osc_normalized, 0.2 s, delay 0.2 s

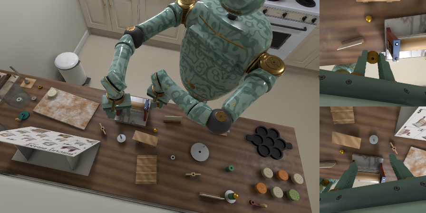R 583 -53 294, 9 5 -99, 87 -49 5, 72. L 374 -20 209, 0 1 -100, 34 -94 -1, 24. Base. Camera 709 300 1014, -36 -33 -87, -76 64 8

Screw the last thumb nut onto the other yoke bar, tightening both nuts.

[0.001, -0.002, 0.000, 0.000, 0.000, 0.000, -0.31, 0.020, -0.143, -0.029, -0.003, 0.001, -0.034, 0.99, 0.000, 0.000, 0.000]
